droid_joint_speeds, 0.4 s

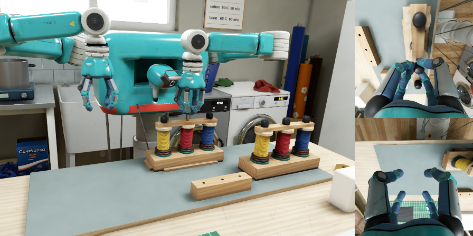R joints 76 71 -52 129 104 -99 31, 340 -250 227, -1 -1 -100, 70 71 -1, 60, tips 0 -37 123, 36 0 123, 0 37 123, -36 0 123. L joints 93 32 -71 110 -83 90 -38, 345 27 190, 0 0 -100, -71 -70 0, 10, tips 0 17 122, 4 0 122, 0 -6 121, -21 0 123. Torso joints 483. Base. Camera 1123 -358 422, -88 39 -28, 39 92 5

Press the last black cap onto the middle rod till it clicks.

[0.00, 0.00, 0.00, 0.00, 0.00, 0.00, 0.00, 0.52, 0.000, 0.000, 0.000, 0.000, 0.000, 0.000, 0.000, 0.000, 0.000, 0.000, 0.000, 0.000, -0.03, -0.02, -0.03, 0.00, -0.05, -0.03, 0.01, 1.00, 0.000, 0.000, 0.000, 0.000, 0.000, 0.002, 0.000, 0.000, 0.000, 0.000, 0.000, 0.000, 0.000, 0.000, 0.000, 0.000]
